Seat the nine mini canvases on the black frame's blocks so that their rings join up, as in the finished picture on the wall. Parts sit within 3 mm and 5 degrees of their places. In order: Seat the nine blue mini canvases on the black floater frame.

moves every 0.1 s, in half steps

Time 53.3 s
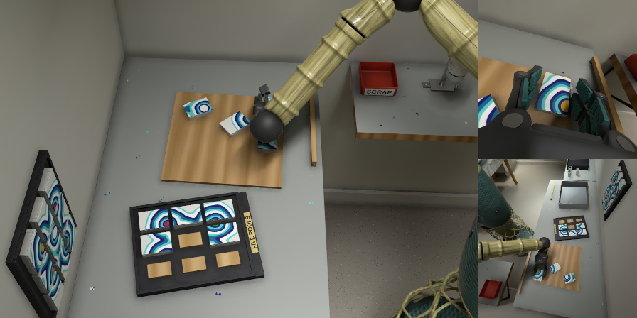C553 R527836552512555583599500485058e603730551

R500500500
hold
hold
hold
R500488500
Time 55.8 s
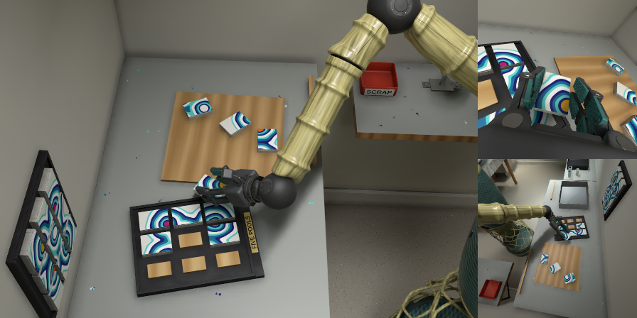C553 R485824468431558543550495587054e586721519

R444502391502454499500
R443504394502454499500e480514468
R443506394500454500500e480516468
R444508396499454498500
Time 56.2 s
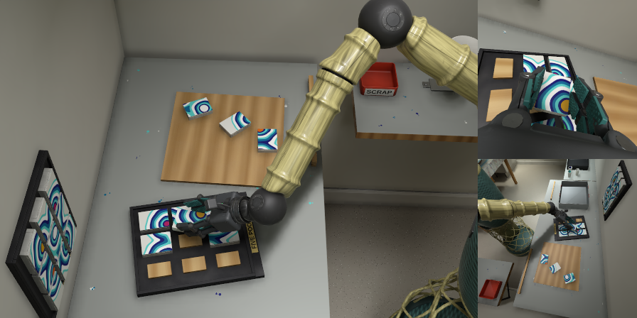C553 R472825444421558519518493598054e581725511

R446508399499454498500
R451508410500458500500
R460508426501466502500
R471508447500476500500
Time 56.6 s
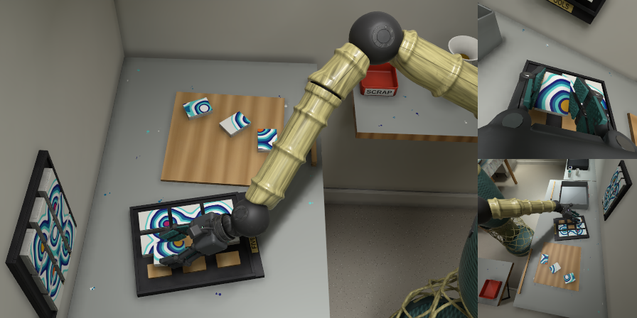C553 R462827424419559495488492599054e576730504

R481506470500486500500
R491502486
R498500497498498501500
hold
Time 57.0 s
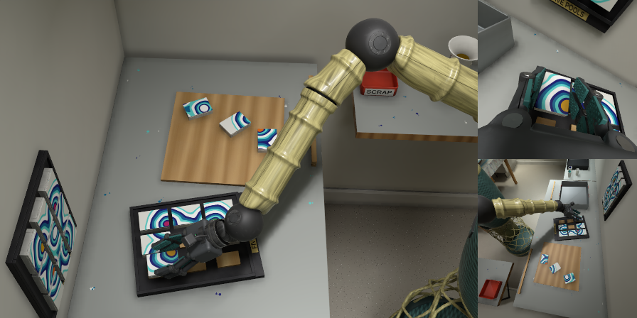C553 R459828420420559490482492598054e575732502

hold
hold
R497502499
R493506500
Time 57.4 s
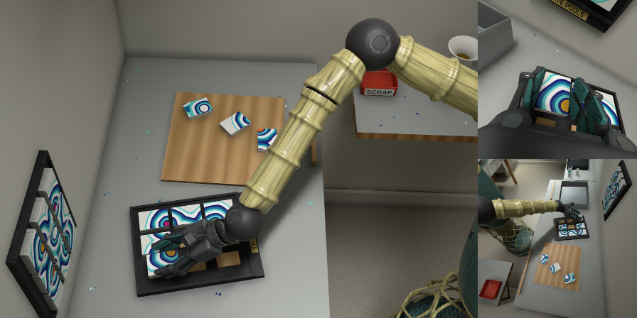C553 R459828420420559489482492598054e575733502

R492508498
R491506496
R492504498
R492504498
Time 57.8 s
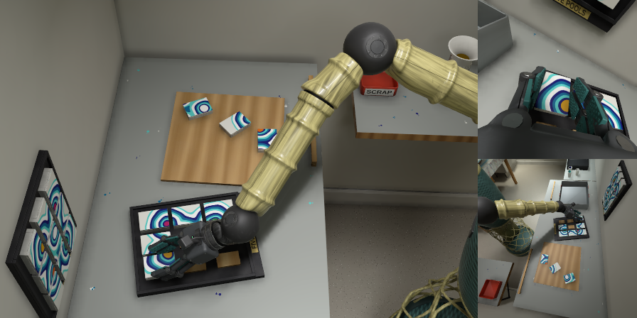C553 R457830420420559490482492598054e574734501

R492506498
R496508500
R500510500
R501508502
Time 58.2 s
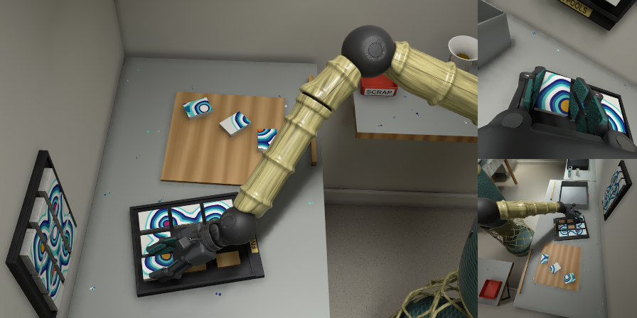C553 R456831420420559490482492598054e573736501

R500506500e500498496
R501504502
R503504501497500502500
R502508503489500505500
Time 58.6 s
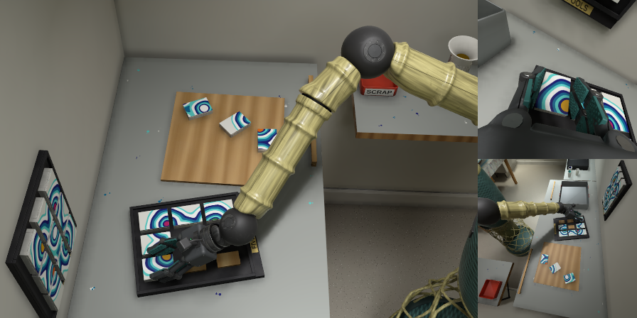C553 R456832420419558489482493598054e573737501

R501510506484500505500
R500508504
R502508499497498502500
hold
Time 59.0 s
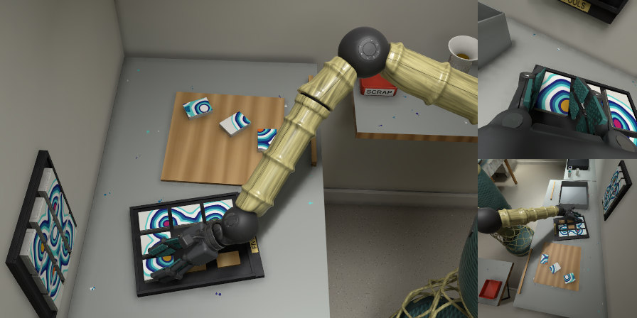C553 R456834421418555484481500598054e573743508

hold
hold
R502500499500500500510
R501498497500500500504
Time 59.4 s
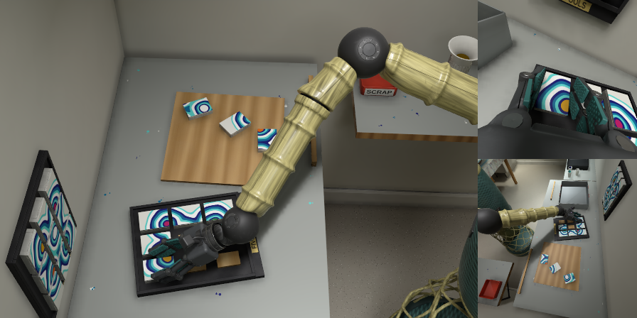C553 R457835420418555484481500598055e573743508

R499488498
R500476500
R502466499
R501462502500502500506
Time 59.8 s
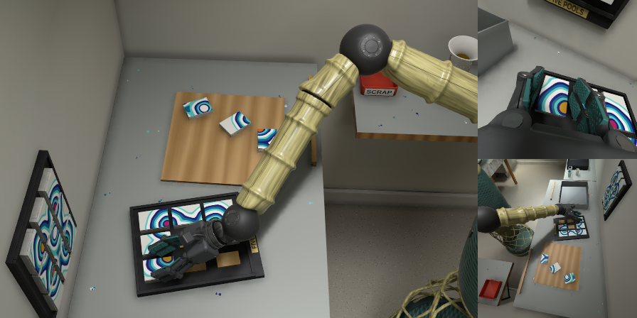C553 R457830420418555484481500598058e574740508

R500470519502514496500
R503484538502526492500
R507488560500540486500
R508490580498552482500
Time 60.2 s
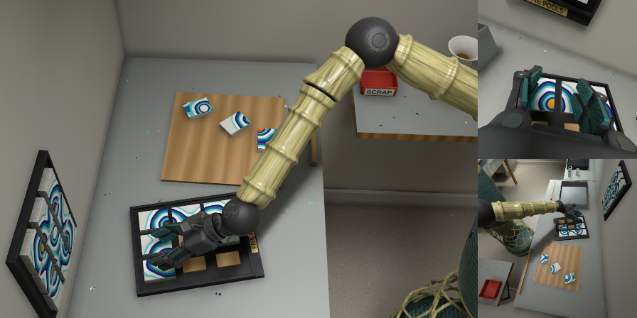C553 R457826428420560499500500600064e575733505

R507490595497560481500
R511496600496564479500
R511496604493568478500
R511498604491568478500e497506495
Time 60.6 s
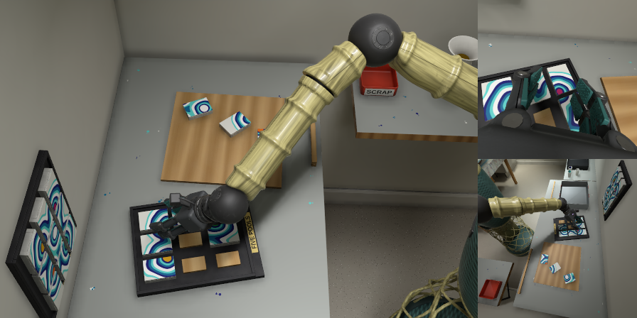C553 R459824450437572531545501589064e576730504

R511498604487568480500e495514503
R513500603487566482500
R512502606484566486500
R512502606483566487500
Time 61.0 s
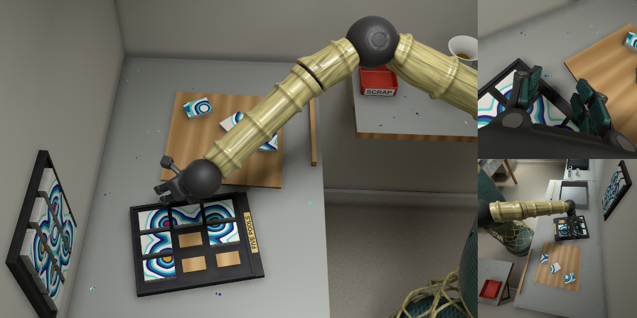C553 R462824472468583546582501557064e575734507

R512500606481566488500
R513502603480566491500
R514504605479566497500
R514506605478566499500
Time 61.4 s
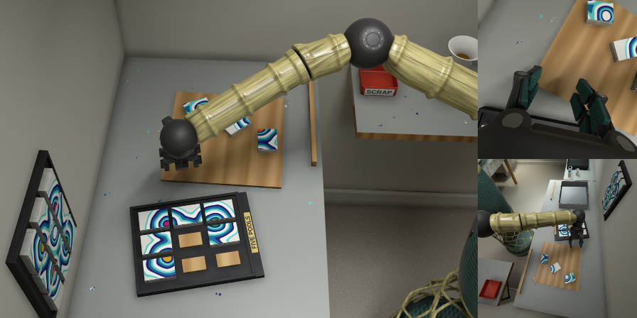C553 R465825495496591541600501509064e576742515

R515504606479568501500
R514506605479568504500
R514506609478570507500
R516508615479572511500
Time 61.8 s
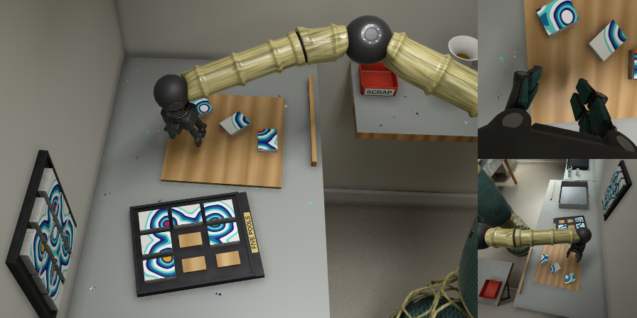C553 R468826519510597522590500457064e579749526

R514510616481572514500
R515512614482572516500
R513512596485562517500
R510512579491552515500
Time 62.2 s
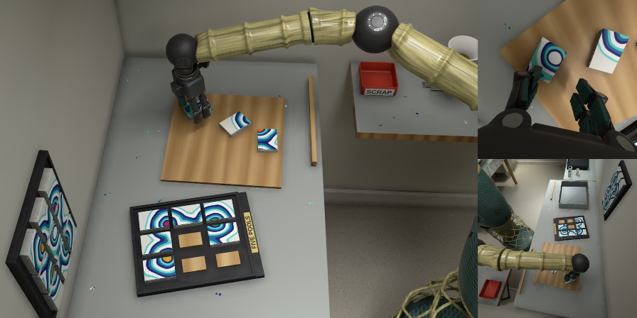C553 R471829544506600504556500417064e587754542

R506512555495536510500
R504508533497522507500
R501504513499510506500
hold
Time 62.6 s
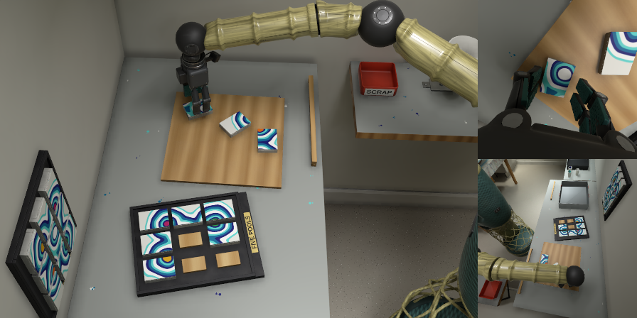C553 R472831552500600500539500408064e591755548

R500498500500500500500
hold
hold
R501514502
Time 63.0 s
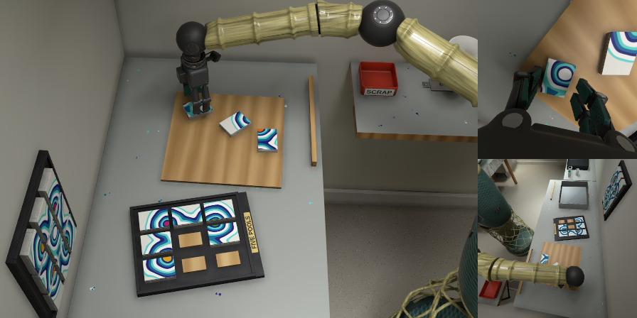C553 R472831552500600500539500408064e591755548

R501526502
R501530502
R500524500
R502518499
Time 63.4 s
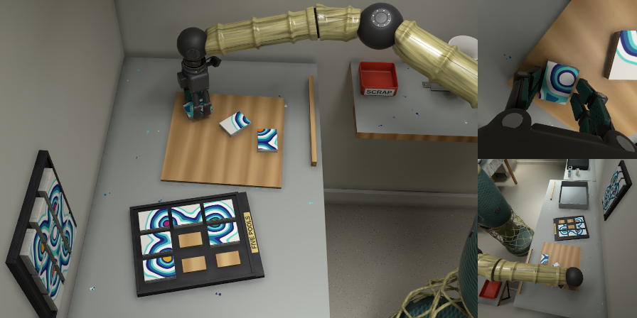C553 R472836553500600500539500408064e590758548

R501512497
R500506500
hold
hold
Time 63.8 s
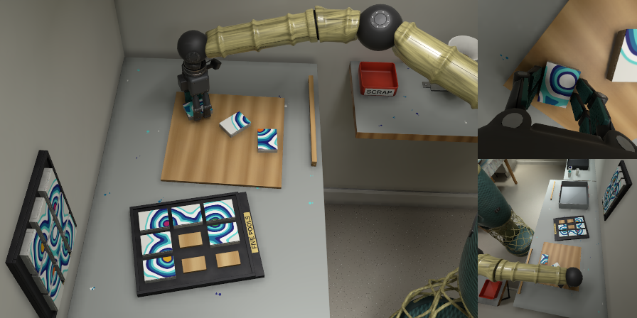C553 R472838553500600500539500408064e590759548

R501498497500500500482
hold
R500500500
hold
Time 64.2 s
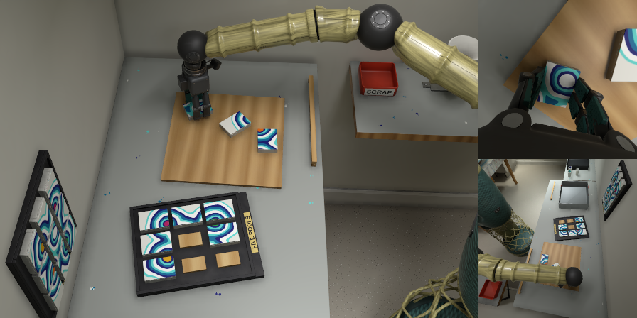C553 R472838552500600500539500408055e590759548

hold
hold
R500488500
R500476500
R499462498
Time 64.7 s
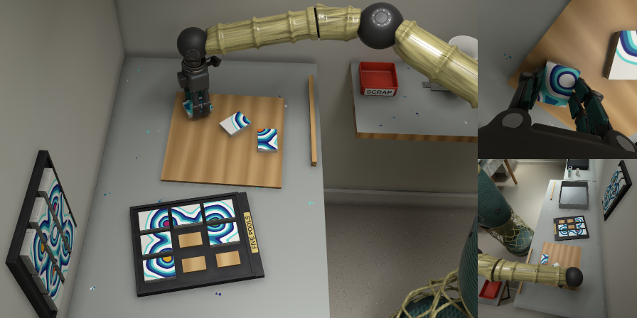C553 R472835553500600500539500408055e591758548

R501460494500498500500
R501470478500484500500
R499482458500468500500
R500488432499450498500
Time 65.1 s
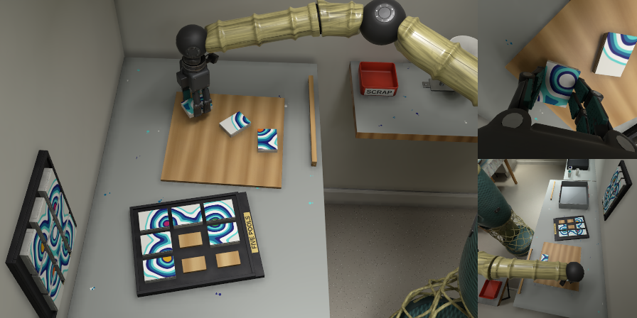C553 R472829546500600500554500416055e591754547

R500488413497436499500
R501488400497426499500
R501490393497420499500
R499494390496418498500
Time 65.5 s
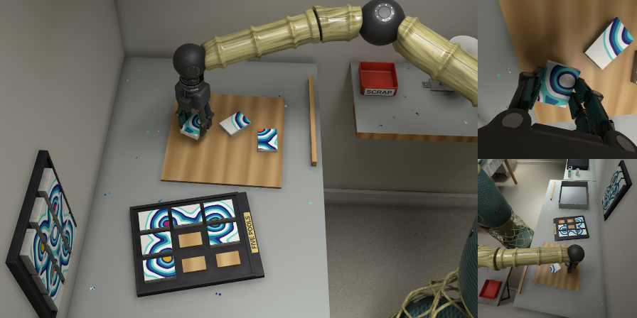C553 R472827524501600498591498460055e589752545

R500496387498418497500
R501498388498418497500
R501496388496418498500
R500498391496418498500
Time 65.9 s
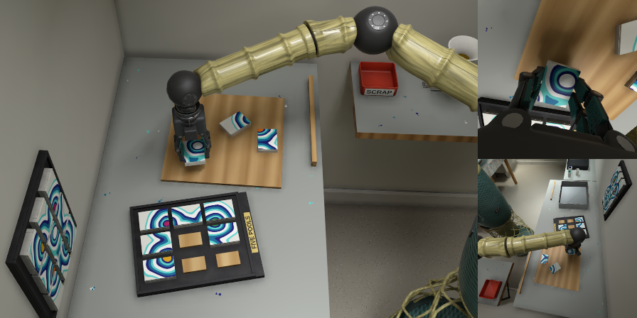C553 R472826499504600498598496522055e584752537

R501500388499416498500
R501502388501418497500
R502504390501418497500
R500504391499418498500
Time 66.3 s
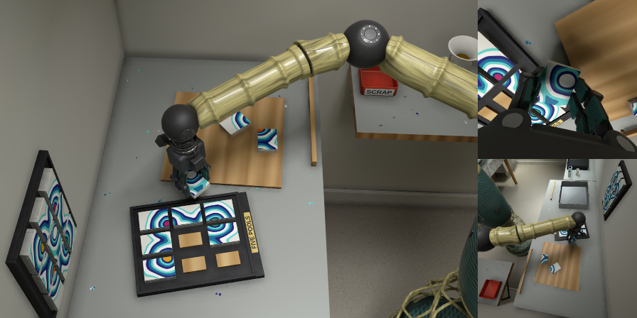C553 R472827475506600502565494576055e578753526

R500504391499420498500
R500506391501420497500
R500510391502418499500
R500510406502428499500
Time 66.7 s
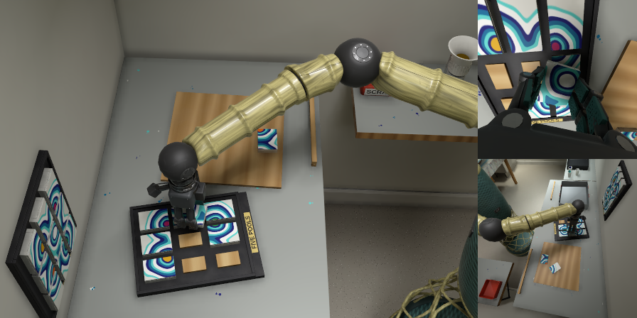C553 R472829451505600507510493599055e571755512

R501512423502442499500
R500510448500460500500
R501508468500476500500
R500504486500488500500
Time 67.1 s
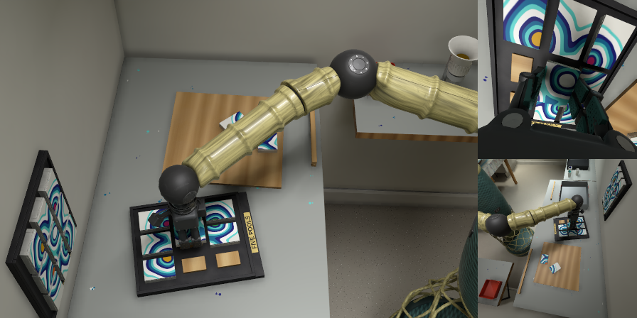C553 R473831441504600509483492598055e569757504

hold
hold
hold
R500502500
R500506500
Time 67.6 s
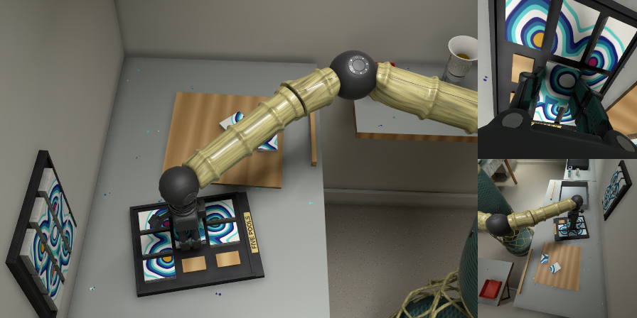C553 R472831441503600509482492598055e568757504

R499510498
R499510498
R500510500
R501510502
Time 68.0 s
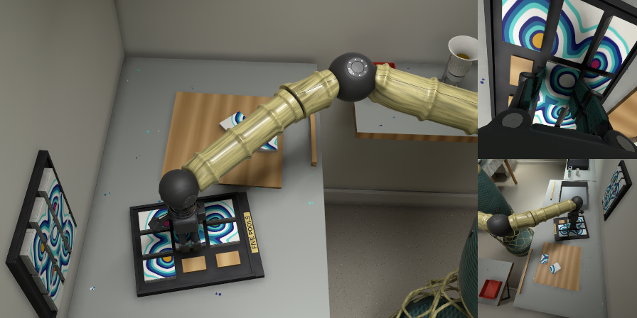C553 R472834441503600509482492598055e568758503

R501508502
R500506500
R501504502
R501504502498500501500
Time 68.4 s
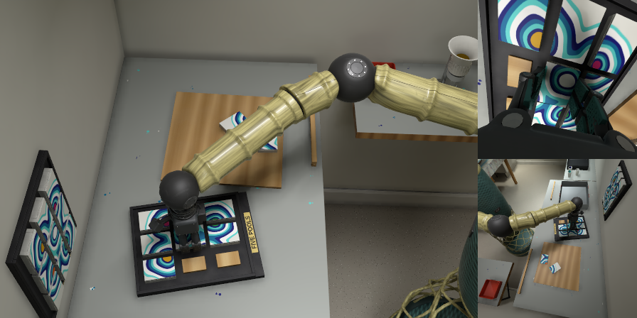C553 R472835441503600509482492598055e568759504

R502506503490500504500
R502508503484500505500
R501508502487500506500
R500510500
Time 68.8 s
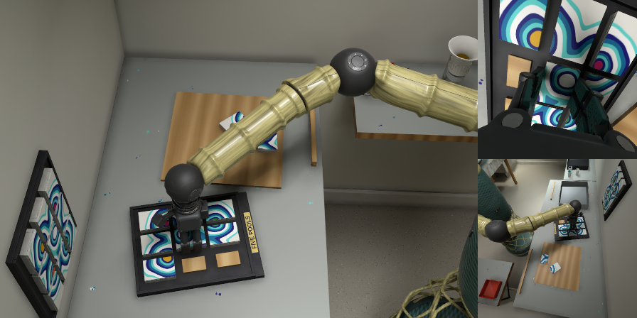C553 R473837442500600500482500598055e570761510

hold
hold
hold
R502500499500500500510
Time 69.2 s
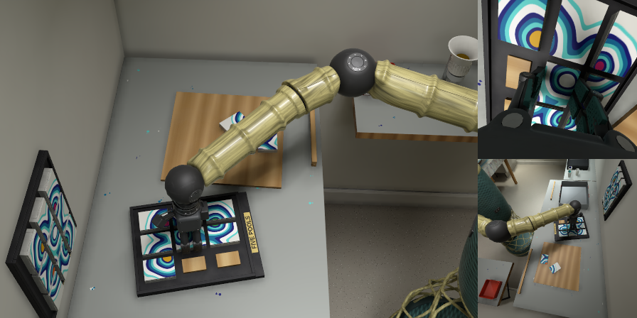C553 R472837442500600500482500598055e570761510

R501498497500500500504
R501488497
R500476500
R500466500
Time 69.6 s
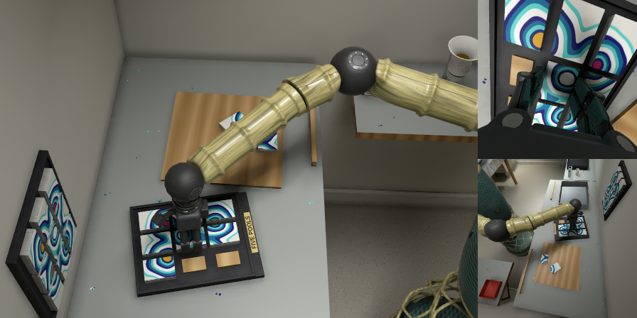C553 R473834441500600500482500598059e570760510

R502462503500500500525
R506470520499506506500
R509480541497514511500
R517484565499520517500
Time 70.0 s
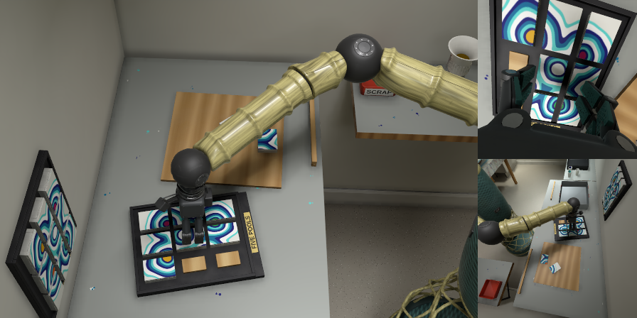C553 R474828448494600500489500599084e573755516

R523486582498526523500e550474598
R526488594498530527500e562470605
R527490603501532528500e567468599
R528490605504532528500e568468590
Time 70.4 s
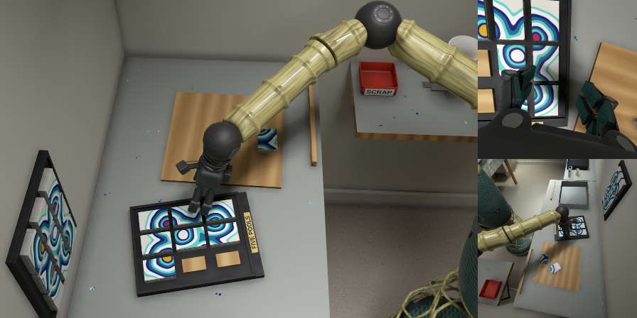C553 R480826469473596504513500599084e586748538

R528492605505532527500e566470579
R529494607506534529500e565470570
R529496607508534528500e562474560
R531496606512534526500e555478550
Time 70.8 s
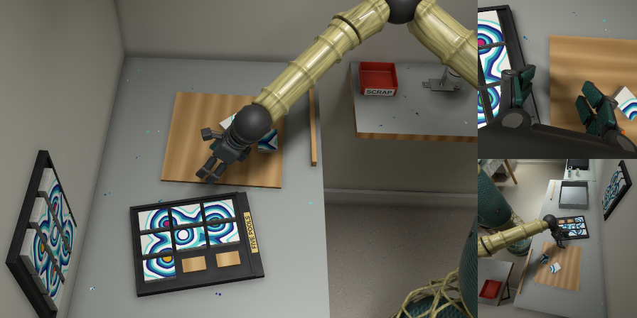C553 R486824492455588518537500593084e600742554

R531498606514534526500e553482547
R530498604514534526500e545488538
R531500606516534525500e539494532
R532504607519534523500e531500527
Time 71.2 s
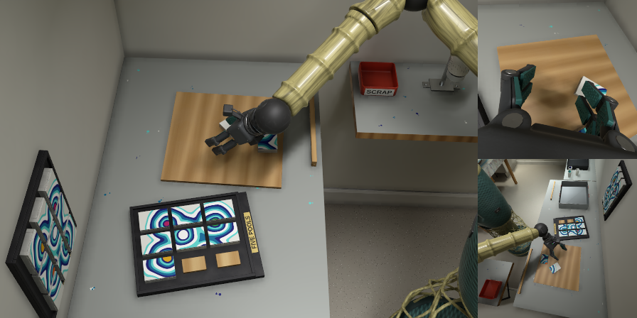C553 R493824516446574539560501580084e611740563

R531506606521534522500e524504523
R527508592519530519500
R522510573517526515500
R516510551514520510500
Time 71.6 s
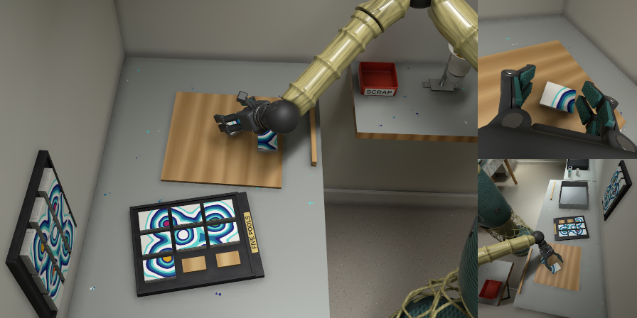C553 R499826535447561559575501566084e616741568

R509508530510512505500
R504504514506506501500
hold
hold
hold
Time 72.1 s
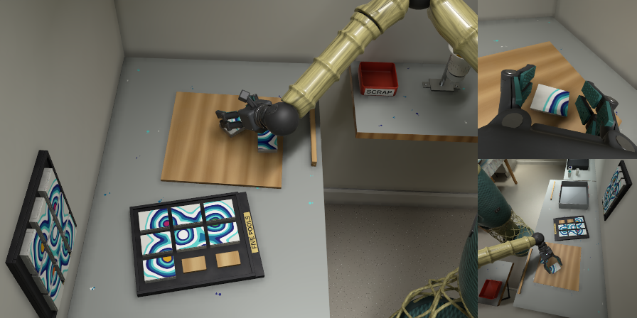C553 R500827537449558563577500563084e615742568

hold
R502516499
R502530499
R502532499
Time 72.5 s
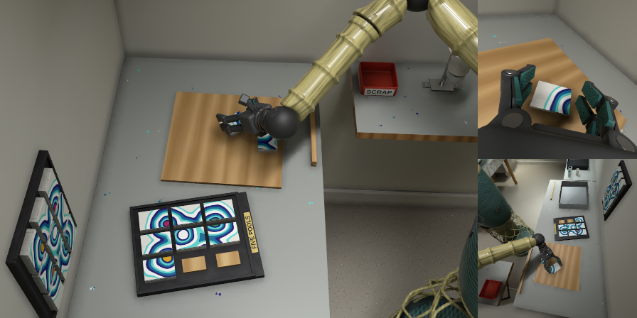C553 R500831537449558563577500563084e614744568

R502526499
R502518499
R500512500
hold
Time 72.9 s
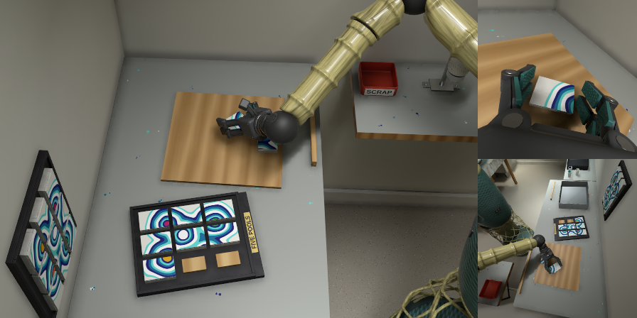C553 R500835537449558563578500563084e613746567

R500502500
R499500498500500500482
hold
hold
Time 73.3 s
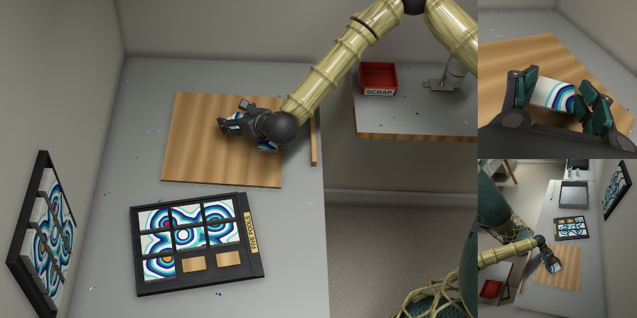C553 R500835537449558563578500563074e613746567

hold
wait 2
R502488499
R502474499
R500464500
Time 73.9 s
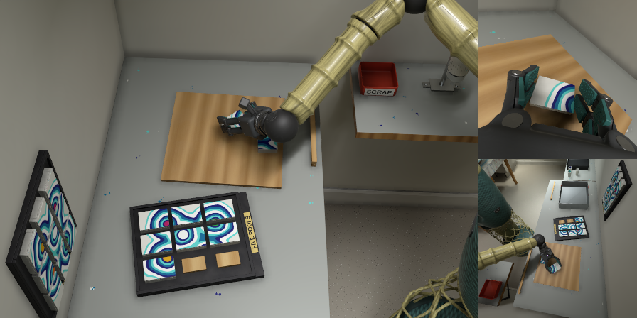C553 R500833537449558563577500563074e614745567

R501462497500498500500
R498470482500488500500
R498482463500474500500
R496486441498458501500
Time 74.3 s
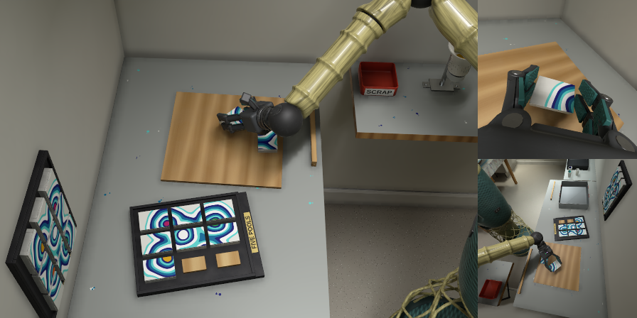C553 R500827535445558559573500568074e617741569

R497488424497446499500
R498490414497438499500
R498492407497434499500
R497494405496432498500
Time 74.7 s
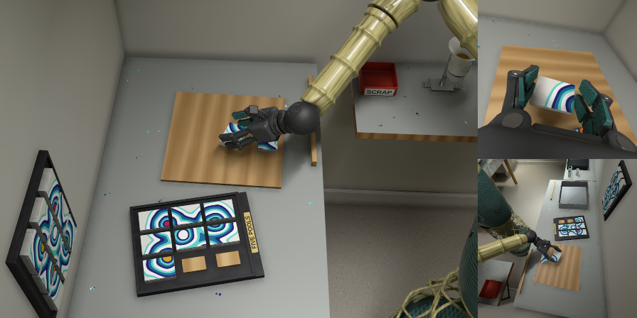C553 R499824515424559527534500594074e623739572

R496494403496430498500
R495496402496430498500
R496498403496432498500
R496498403498432497500
